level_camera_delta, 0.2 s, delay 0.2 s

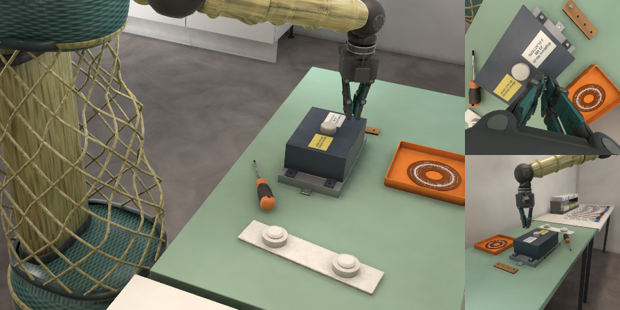R 307 728 1341, 1 100 0, 100 -1 2, 8. Camera 1701, 2 54 84, 100 -3 0

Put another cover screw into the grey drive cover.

R461509397500523501492
